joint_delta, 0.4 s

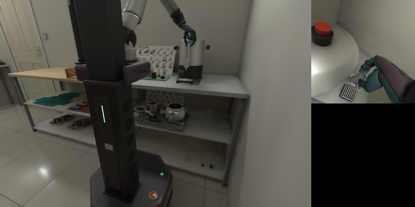R joints 22 30 13 82 -46 68 96, 560 -228 1052, 1 1 -100, -1 -100 -1, 18, tips 13 30 124, 24 63 125, 6 63 124, -10 40 62, -21 40 56. Torso joints 664. Base. Camera -598 -419 1044, 86 35 -37, 37 -93 -2

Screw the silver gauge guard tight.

R445667429222635859830486t502506499i499498499m500498499r500500498l500500498 B500500500
